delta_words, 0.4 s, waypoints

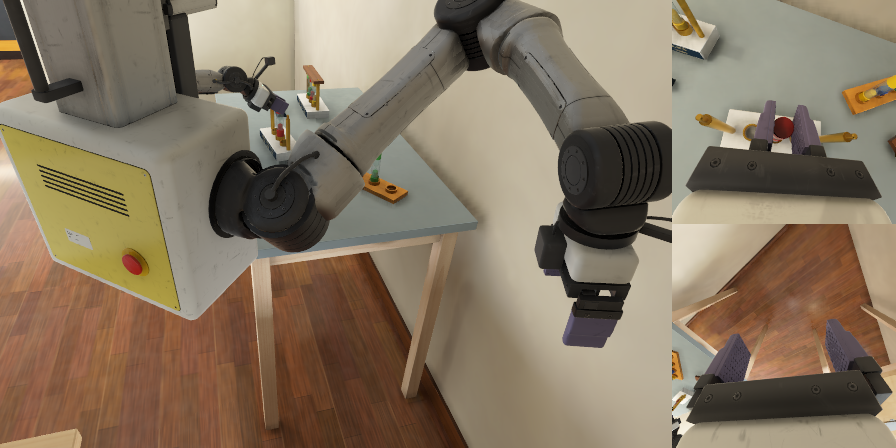R 284 350 359, 15 99 3, -17 6 -98, 94. L -147 517 1338, 77 55 33, 39 0 -92, 23. Base. Camera 658, 3 58 81, 100 -5 0

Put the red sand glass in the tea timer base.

R right 0 L down 11 close 10 B500500500
